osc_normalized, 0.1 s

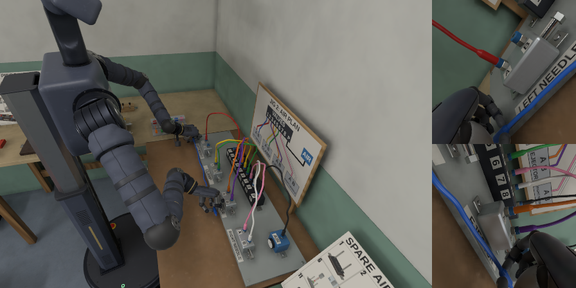R 379 -339 35, 6 -62 -78, 96 -17 22, 1, tips 18 34 106, 19 56 108, 6 44 63, -10 42 56, -22 42 51. L 495 158 12, 26 30 -92, -96 17 -22, 1, tips 17 -34 106, 18 -57 108, 7 -44 68, -10 -41 60, -22 -40 55. Base. Camera 97 -815 843, 38 68 -63, 89 -46 4

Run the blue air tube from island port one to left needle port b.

[0.000, 0.000, 0.000, 0.000, 0.000, 0.000, 1.00, 0.000, 0.000, 0.000, 0.000, 0.000, 0.000, 0.000, 0.000, 0.000, 0.000, 0.000, 0.000, 0.000, 0.000, 0.000, 0.000, 0.000, 0.000, 0.000, 0.000, 0.000, 1.00, 0.000, 0.000, 0.000, 0.000, 0.000, 0.000, 0.000, 0.000, 0.000, 0.000, 0.000, 0.000, 0.000, 0.000, 0.000, 0.000, 0.000, 0.000]
